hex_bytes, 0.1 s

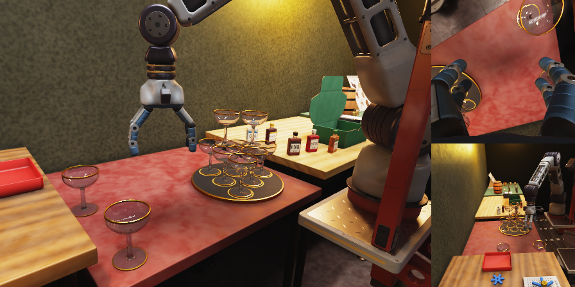R -111 191 610, 1 100 0, -96 1 -29, 110, tips 18 -63 147, 18 63 147, -18 63 147, -18 -63 147. Camera 412, 1 28 96, 100 -5 0

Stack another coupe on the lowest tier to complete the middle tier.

8E88AD8518047FD8C620C800800800800800800800800800800800800
